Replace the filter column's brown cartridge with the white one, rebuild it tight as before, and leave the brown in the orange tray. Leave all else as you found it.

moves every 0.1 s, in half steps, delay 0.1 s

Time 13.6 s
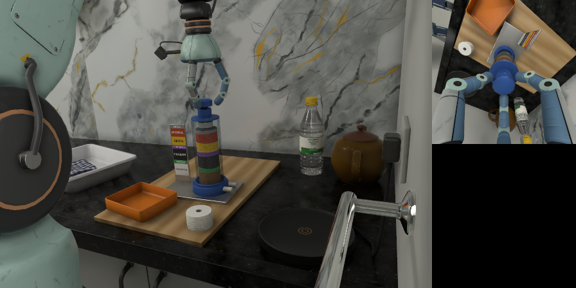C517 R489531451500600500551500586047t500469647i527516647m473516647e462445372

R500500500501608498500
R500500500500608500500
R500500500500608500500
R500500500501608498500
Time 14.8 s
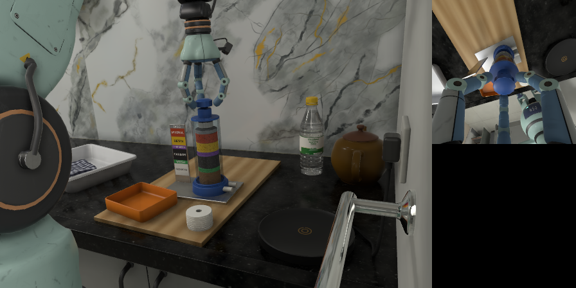C517 R489531451500600500513500401047t500469647i527516647m473516647e462445372

hold
hold
hold
hold
Rt500506500i495497500m505497500
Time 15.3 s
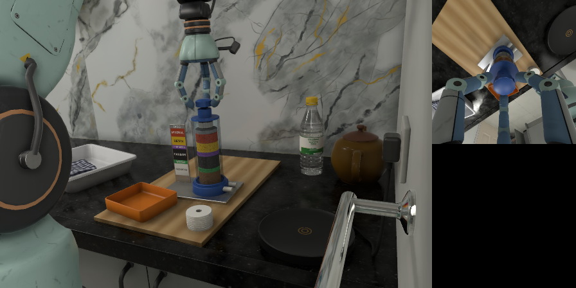C517 R489531451501600500484500401047t500469647i527516647m473516647e462445372

hold
Rt500506500i495497500m505497500
Rt500506500i494497500m505497500
Rt500501500i497498500m501500500
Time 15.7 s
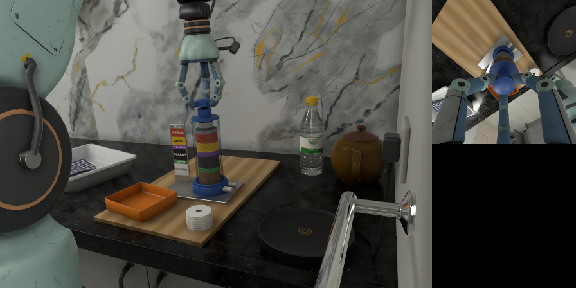C517 R489531451501600500485500401036t500475647i523513647m477513647e462445372

Rt500504498i495497497m505497497
Rt500506497i492495496m508496496
hold
R500498500502478501500t500505498i493496497
R500498500501436503500
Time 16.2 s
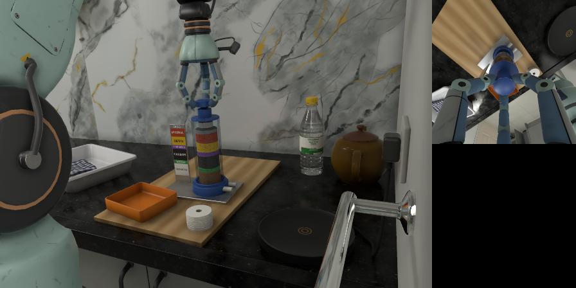C517 R489531451501600500487500401034t500475647i522513647m478513646e462445372

R498498499499406502500
R498498499500396500500
R500498500500394500500
R501498498499396502500
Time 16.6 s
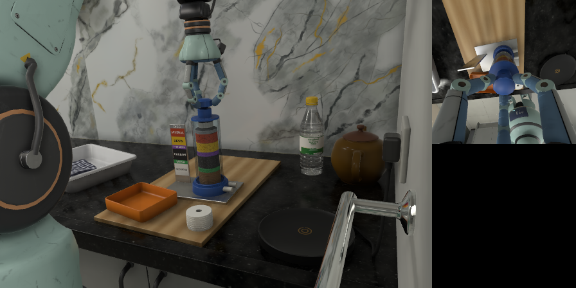C517 R489531451501600500553500415034t500475646i521513647m478512646e462445372

R501498498499396502500
R501498498501394503500
R501498498501396503500
R501498498499396502500
